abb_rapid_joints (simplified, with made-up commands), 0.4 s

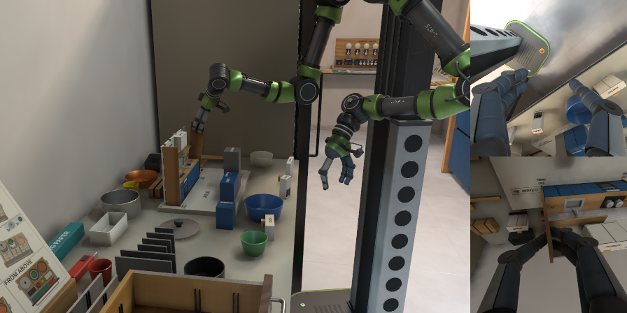R joints -12 10 98 -42 -100 -67, 592 -198 226, 43 0 -90, 20 98 9, 0, tips 0 -8 145, 12 8 146, -12 8 146. L joints -50 -54 132 -41 -74 -91, 173 221 149, 0 0 -100, 87 49 0, 65, tips 0 42 145, 12 -40 146, -12 -41 147. Torso joints 838. Base. Camera 597 1382 640, -9 -94 -32, -100 10 0
T_ROB_R: MoveAbsJ [-12.0,9.9,97.8,-41.7,-99.5,-66.9], v10, fine, tool0;
T_ROB_R: g_MoveTo 0.0;
T_ROB_R: Set_thumb [0.0,-8.3,144.6];
T_ROB_R: Set_index [11.5,8.0,146.3];
T_ROB_R: Set_middle [-11.5,8.2,146.1];
T_ROB_L: MoveAbsJ [-49.6,-53.9,132.4,-41.1,-74.2,-91.0], v10, fine, tool0;
T_ROB_L: g_MoveTo 64.7;
T_ROB_L: Set_thumb [0.0,41.6,145.3];
T_ROB_L: Set_index [11.5,-39.9,146.5];
T_ROB_L: Set_middle [-11.5,-40.5,146.7];
Set_torso [837.6];
Set_base [0.0,0.0,0.0];

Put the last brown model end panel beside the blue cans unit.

T_ROB_R: MoveAbsJ [-12.0,9.9,97.5,-41.7,-99.2,-66.6], v10, fine, tool0;
T_ROB_R: Set_thumb [0.0,7.8,136.6];
T_ROB_R: Set_index [11.5,-6.2,140.0];
T_ROB_R: Set_middle [-11.5,-6.7,139.1];
T_ROB_L: g_MoveTo 64.9;
T_ROB_L: Set_thumb [0.0,41.9,145.3];
T_ROB_L: Set_index [11.5,-40.0,146.5];
T_ROB_L: Set_middle [-11.5,-40.3,146.2];
Set_base [0.0,-0.1,0.0];
